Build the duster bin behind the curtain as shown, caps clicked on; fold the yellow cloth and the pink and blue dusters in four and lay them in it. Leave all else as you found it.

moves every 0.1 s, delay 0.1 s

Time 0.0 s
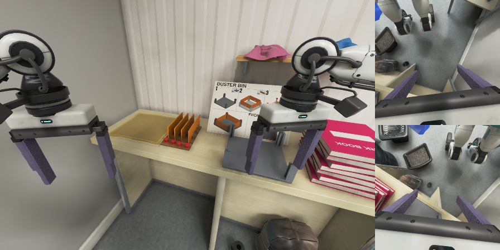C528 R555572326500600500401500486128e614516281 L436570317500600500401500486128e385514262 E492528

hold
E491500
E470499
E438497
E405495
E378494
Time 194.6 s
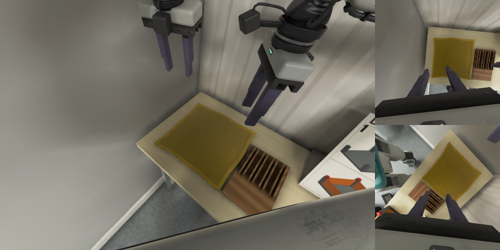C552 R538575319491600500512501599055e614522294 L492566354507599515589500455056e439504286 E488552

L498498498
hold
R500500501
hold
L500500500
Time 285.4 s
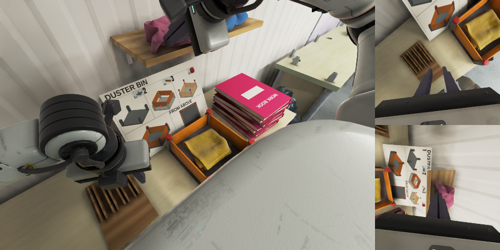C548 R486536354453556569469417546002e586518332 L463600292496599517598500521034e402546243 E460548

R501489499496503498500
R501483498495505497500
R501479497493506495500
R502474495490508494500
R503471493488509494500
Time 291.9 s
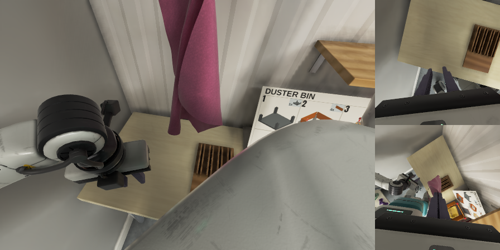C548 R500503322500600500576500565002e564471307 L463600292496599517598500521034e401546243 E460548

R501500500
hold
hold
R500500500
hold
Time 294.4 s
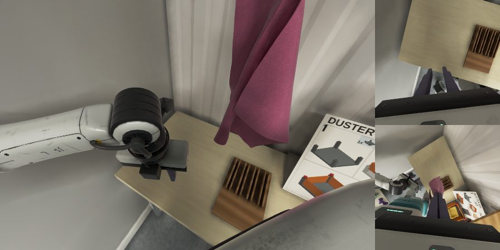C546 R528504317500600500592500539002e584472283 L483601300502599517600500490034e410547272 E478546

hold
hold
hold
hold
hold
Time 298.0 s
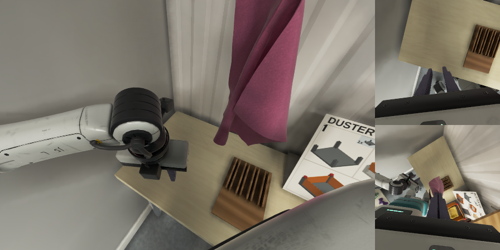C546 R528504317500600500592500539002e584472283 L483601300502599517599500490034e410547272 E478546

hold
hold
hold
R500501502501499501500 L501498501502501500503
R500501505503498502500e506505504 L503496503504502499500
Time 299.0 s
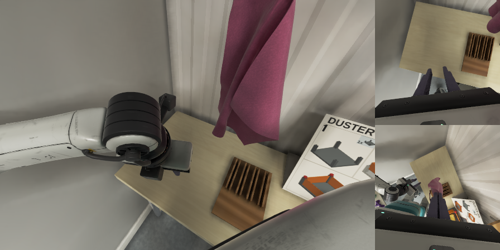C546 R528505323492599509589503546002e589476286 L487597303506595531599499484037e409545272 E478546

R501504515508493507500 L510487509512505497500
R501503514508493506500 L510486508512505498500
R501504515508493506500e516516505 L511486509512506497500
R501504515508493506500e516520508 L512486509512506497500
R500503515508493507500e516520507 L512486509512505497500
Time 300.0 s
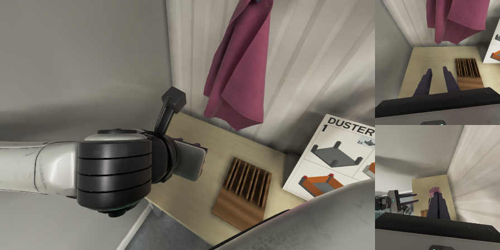C546 R529509339463587534573505568002e607496292 L500581313527571565593499463037e408543271 E478546

R500503513508493507500 L516485509511506495500
R501503514508494506500e512524504 L516485510510507495500
R501502513508494506500 L516486509510507495500
R500502512507494506500 L513488508509505496500
R500502509506495505500 L511490506508504496500
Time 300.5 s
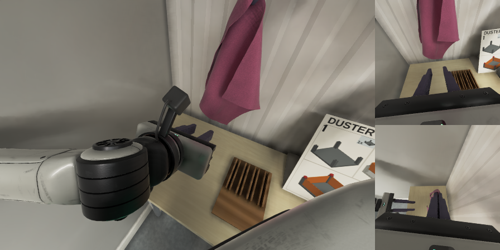C546 R529511346449576541564502577002e614507293 L509574318541555573588499452037e407545270 E478546

R500501507505496503500 L509492505506504497500
R500501505503497502500 L506494503504503498500
hold
hold
L500500500
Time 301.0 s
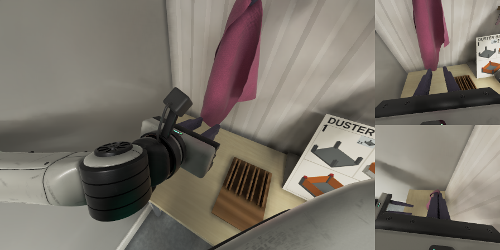C546 R529511349443571542560500580002e617512292 L512570320546547575585500447037e406548270 E478546

hold
hold
hold
hold
hold
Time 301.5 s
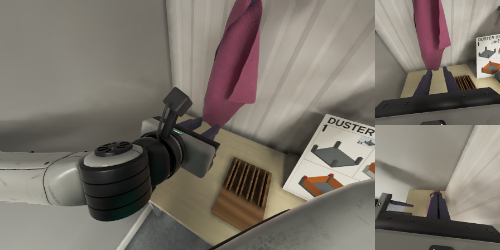C546 R529511349443571542560500580002e617512292 L512570320546547575585500447037e406548270 E478546

hold
hold
hold
hold
hold
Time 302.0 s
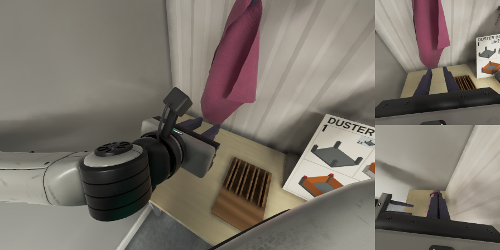C546 R529511349443571542560500580002e617512292 L512570320546547575585500447037e406548270 E478546

hold
hold
hold
hold
hold
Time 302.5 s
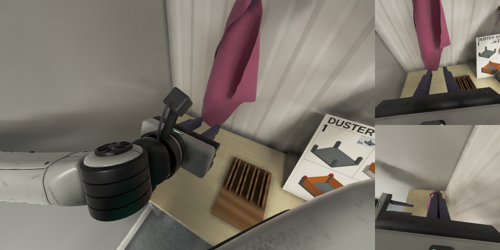C546 R529511349443571542560500580002e617512292 L512570320546547575585500447037e406548270 E478546

hold
hold
hold
hold
hold
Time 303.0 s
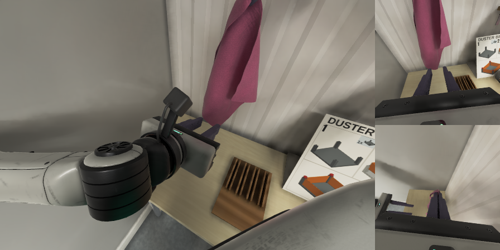C546 R529511349443571542560500580002e617512292 L512570320546547575585500447037e406548270 E478546

hold
hold
hold
hold
hold
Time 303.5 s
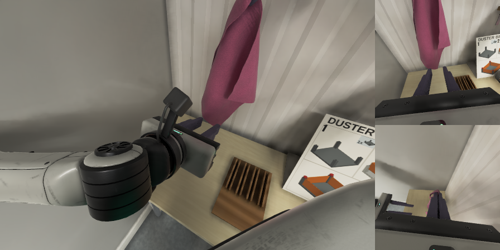C546 R529511349443571542560500580002e617512292 L512570320546547575585500447037e406548270 E478546

hold
hold
hold
hold
hold
hold
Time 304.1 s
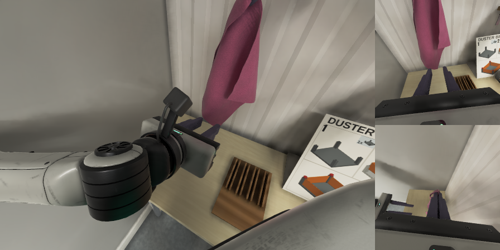C546 R529511349443571542560500580002e617512292 L512570320546547575585500447037e406548270 E478546

hold
hold
hold
hold
hold
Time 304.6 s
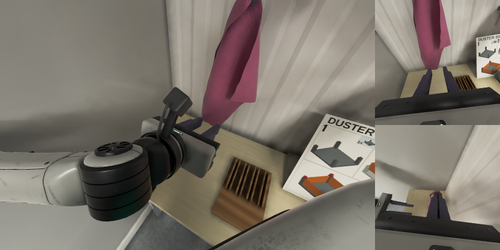C546 R529511349443571542560500580002e617512292 L512570320546547575585500447037e406548270 E478546

hold
hold
hold
hold
hold
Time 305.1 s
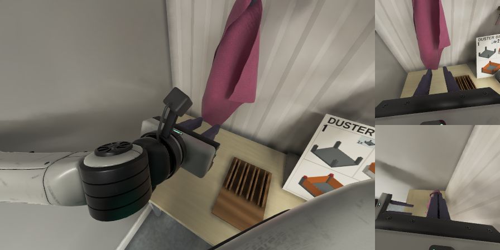C546 R529511349443571542560500580002e617512292 L512570320546547575585500447037e406548270 E478546

hold
hold
hold
hold
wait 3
L502498501501501500507
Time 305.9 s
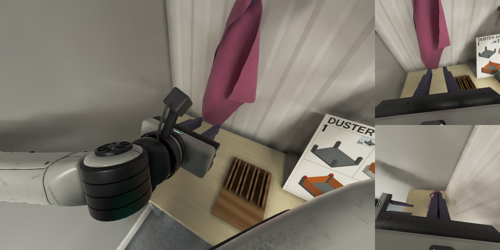C546 R529511349443571542560500580002e617512292 L512570320546547575585500447037e406548270 E478546

L503495503502502499500
L505491505502503498500
L507488506502505498500
L509485507503506498500e496492499
L511483509503507498500e497490500
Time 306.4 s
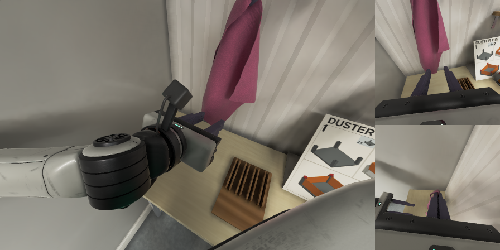C546 R529511349443571542560500580002e617512292 L514567322551544574582500443044e406547270 E478546

L512482509503508497500e499491500
L511481509504507497500
L511481509504507497500
L512483509503508497500
L514488511503508498500
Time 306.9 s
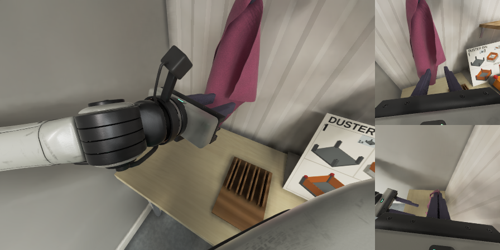C546 R529511349443571542560500580002e617512293 L520556327562537569574500433044e405542270 E478546

L516494513502507499500
L517499513501507499500e508492505
L516501513500507499500
L514502511500506500500
L512503509500504500500
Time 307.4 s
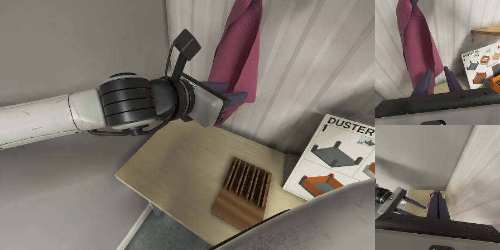C546 R529511349443571542560500580002e617512292 L529554333572534560564500423044e408538272 E478546

L509502506500503500500
L506501505500502500500
hold
hold
L500500500
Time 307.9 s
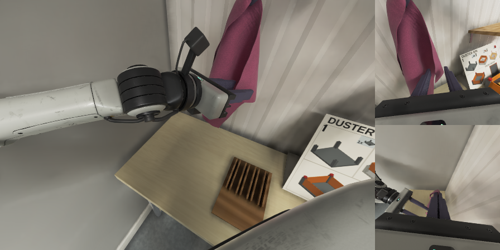C546 R529511349443571542560500580002e617512292 L533555337575534556560500420044e412537274 E478546

hold
L500500500500500500493
hold
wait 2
L500500500500500500493
hold
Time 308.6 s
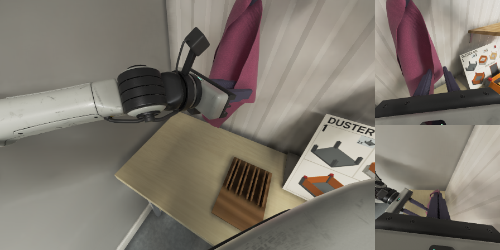C546 R529511349443571542560500580002e617512292 L533555337575534556560500420030e412537274 E478546

L500500500500500500493
hold
L500500500500500500493
hold
L500500500500500500494
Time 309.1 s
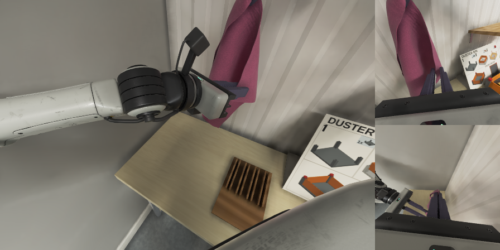C546 R529511349443571542560500580002e617512292 L533555337575534556560500420016e412537274 E478546

hold
L500500500500500500497
hold
L500500500500500500497
hold
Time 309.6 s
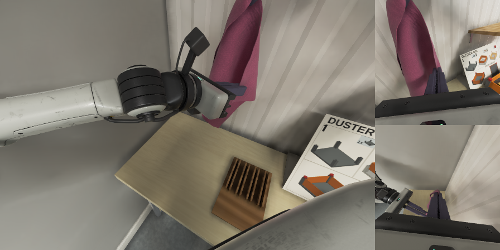C546 R529511349443571542560500580002e617512292 L533555337575534556560500420002e412537274 E478546

hold
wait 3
R500501501499501499500 L499500499499500501500
R500503501498503499500 L498500497498500502500
R500504501497505498500 L496500495497499503500
R500505501497507497500 L494499494496498505500
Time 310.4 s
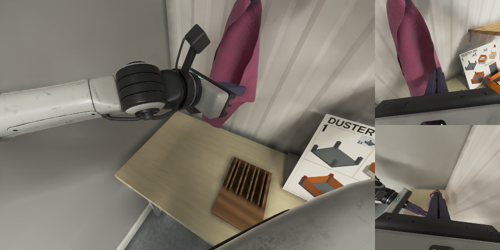C546 R529512349445572542562501578002e616512293 L533555336575536556560500420002e412535274 E478546

R500507502496509497500 L493499492495497506500
R500508502494510496500 L492499491495497507500
R500508502493511496500 L492499490494497507500
R500508502494511496500 L491499490493497507500
R500509502494511496500 L492499490494497507500e503478497
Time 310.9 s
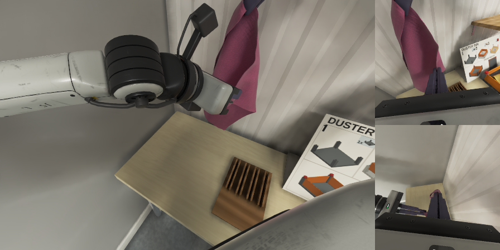C546 R529516350459580543576504565002e612507295 L528554331566550555564499424002e412526273 E478546

R501509502494511496500 L492499490494497507500e504479497
R500508502494511496500 L492499490494497507500e504481497
R500508502494511496500 L491498491494497506500
R500508501494511496500 L491498491494497506500
R500508501494511496500 L491499490494497507500
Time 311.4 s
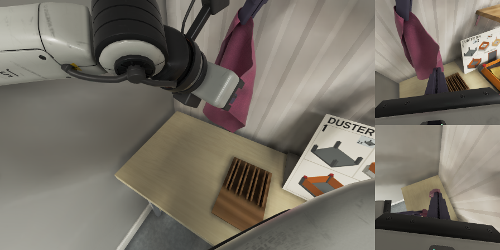C546 R529521351474588541588504548002e606500297 L524554326556564552569499428002e413515271 E478546

R500508501493511496500 L491499490493496507500
R500508501493511496500e485487503 L491499491493496507500
R500508501494511496500 L492499491494497507500
R501508501494511496500 L492499491494497507500
R500510500494511498500 L492499493493497506500
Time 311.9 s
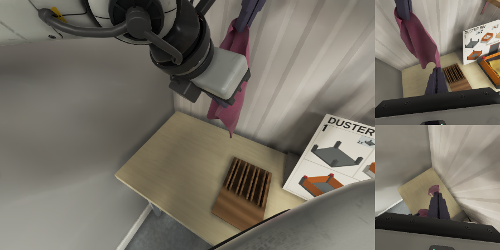C546 R529525352489594533596502528002e599494299 L519553321544576547573500432002e416508270 E478546

R500512500494511499500 L492499494493497506500
R500512500494511500500 L493499495493497506500
R500512499494512500500 L493499496493497506500
R500513499494512501500 L493500496493498506500
R500513499494511501500 L493500496493498506500
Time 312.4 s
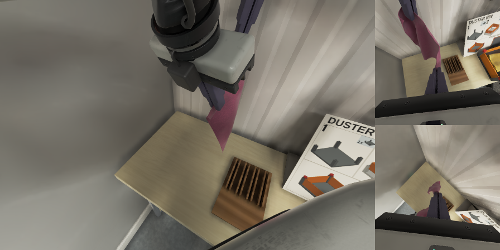C546 R529532352496597524600502507002e594493302 L515552318532587538577499436002e421504270 E478546

R500513499493511501500 L493500497493497506500
R500513499493512501500 L493500496492497506500
R499513499494512501500 L492500496492497505500
R499513499495512501500 L493499496493497505500
R499513499494512501500 L493499496493497506500
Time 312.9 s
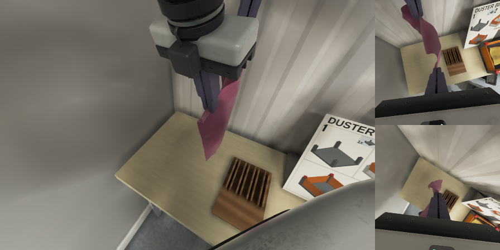C546 R529539351498599512599504484002e591494305 L511552315522594526580498440002e427502271 E478546

R500513499494511501500 L493499496493498506500
R500513500494511501500 L493499497493498506500
R499513500494512502500e498501502 L493500496493497506500
R499513499494512502500 L493499496493497506500
R499512499494511501500 L493499496493497505500
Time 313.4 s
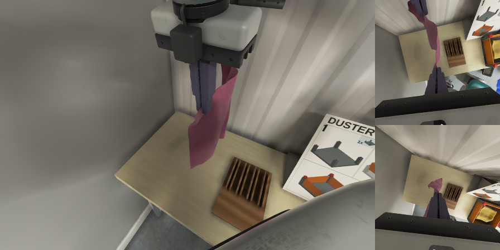C546 R529546351497600501593503463002e590496307 L507552313510599514583500444002e433500271 E478546

R499511499495510501500 L494499497494498505500
R499509499496508501500 L495499497495498504500
R500506499497506500500 L497499498496498503500
R500504500498505500500 L498500498497499502500
L498500499
